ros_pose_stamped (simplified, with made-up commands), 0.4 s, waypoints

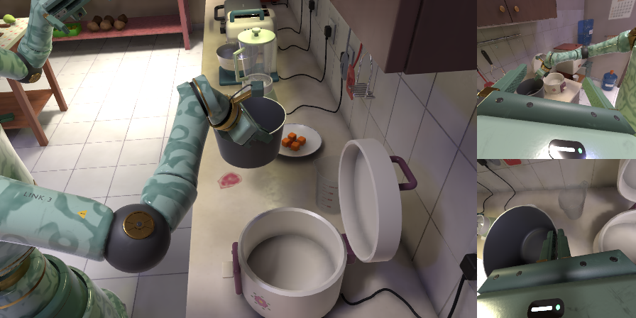R 649 -164 998, 71 6 -70, -4 -99 -13, 6. L 380 147 1240, 26 -96 -7, -91 -22 -35, 110. Camera 312 -751 1498, 32 70 -64, 89 -45 -5
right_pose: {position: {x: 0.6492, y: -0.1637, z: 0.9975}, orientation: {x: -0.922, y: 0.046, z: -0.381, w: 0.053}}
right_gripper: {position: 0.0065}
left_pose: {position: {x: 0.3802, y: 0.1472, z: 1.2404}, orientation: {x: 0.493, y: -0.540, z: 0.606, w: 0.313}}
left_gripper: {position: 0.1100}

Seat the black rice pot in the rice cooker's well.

right_pose: {position: {x: 0.6108, y: -0.3255, z: 0.9968}, orientation: {x: -0.918, y: 0.094, z: -0.383, w: 0.033}}
right_gripper: {position: 0.0000}
left_pose: {position: {x: 0.3800, y: 0.1471, z: 1.2405}, orientation: {x: 0.493, y: -0.540, z: 0.606, w: 0.312}}
